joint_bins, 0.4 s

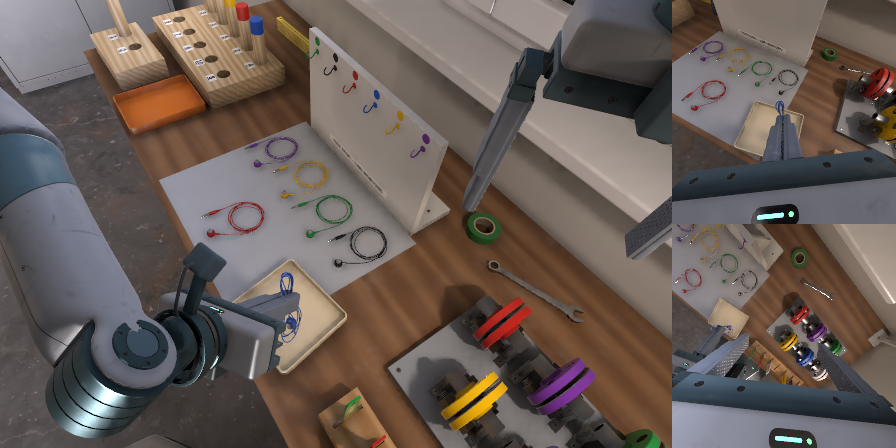R joints 105 67 -93 106 -82 98 -141, 544 -438 1090, 0 0 -100, 0 -100 0, 128. L joints 71 -8 -109 110 -156 94 -55, 482 -200 854, 66 -21 -72, -8 -97 21, 1. Torso joints 737. Camera 291 -317 1353, 55 16 -82, 33 -94 4

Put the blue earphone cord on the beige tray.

128 128 128 128 128 128 128 255 131 124 124 127 133 129 136 0 128
